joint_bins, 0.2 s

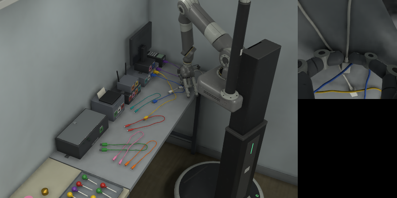R joints 0 59 -19 113 -109 -23 -48, 494 -127 4, 1 3 -100, -94 35 0, 9, tips 0 -19 157, 30 121 160, 0 13 159, -30 121 161. Torso joints 897. Base. Camera -971 1521 1523, 60 -54 -60, -66 -75 1

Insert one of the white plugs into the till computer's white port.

128 128 128 128 128 128 128 18 128 128 128 128 128 128 128 129 128 128 129 128 128 128 128 128
